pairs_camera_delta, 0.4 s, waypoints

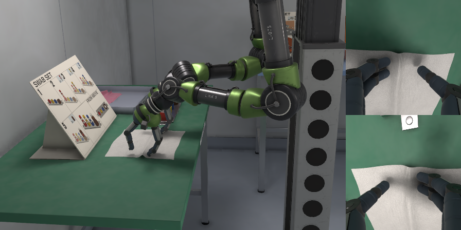R -69 45 1615, -18 91 36, 97 23 -10, 47, tips 0 -33 146, 12 31 146, -12 31 146. L -103 110 1433, -19 92 36, -97 -23 9, 47, tips 0 33 145, 12 -30 146, -12 -31 146. Base. Camera 595, -4 -94 -33

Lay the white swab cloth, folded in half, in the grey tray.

R: position x=-8 y=+0 z=+2 rotation rx=+0.4 ry=-1.1 rz=+2.4 grip=+1 thumb thumb_x=+0 thumb_y=+0 thumb_z=+0 index index_x=+0 index_y=+1 index_z=+0 middle middle_x=+0 middle_y=+1 middle_z=+0 | L: position x=-10 y=-1 z=+2 rotation rx=+0.8 ry=-0.7 rz=+2.8 grip=+2 thumb thumb_x=+0 thumb_y=+0 thumb_z=+0 index index_x=+0 index_y=-2 index_z=+0 middle middle_x=+0 middle_y=+0 middle_z=+0 | base forward=+0 left=+0 turn_left=+0.0
